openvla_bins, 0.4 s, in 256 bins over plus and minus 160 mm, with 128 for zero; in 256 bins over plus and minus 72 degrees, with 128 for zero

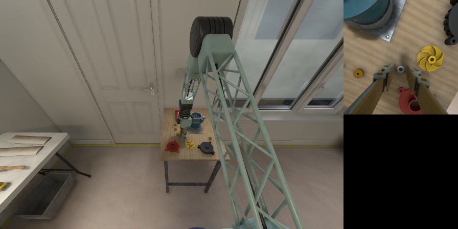R 100 196 1041, 0 79 61, 26 59 -77, 36. Base. Camera 830, 0 -79 -61

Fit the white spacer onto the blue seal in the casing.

128 134 133 128 128 128 52 128 128 128
